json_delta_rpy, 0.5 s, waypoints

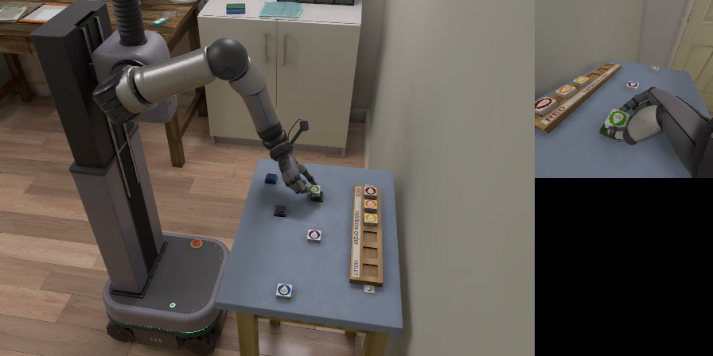R 533 -107 34, 72 1 -70, 0 -100 0, 18, tips 12 18 104, 13 61 105, 6 37 55, -8 34 51. Base. Camera 581 -1036 851, -14 75 -64, 98 17 -1

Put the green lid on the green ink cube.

{"arm": {"position": {"x": 10.5, "y": 3.6, "z": -10.7}, "rotation": {"roll": 0.3, "pitch": 0.5, "yaw": 0.0}, "thumb": {"thumb_x": 0.5, "thumb_y": 0.4, "thumb_z": 0.2}, "index": {"index_x": -0.1, "index_y": -0.3, "index_z": 0.3}, "middle": {"middle_x": 0.0, "middle_y": 0.3, "middle_z": 3.6}, "ring": {"ring_x": 0.0, "ring_y": -0.3, "ring_z": 1.7}}}
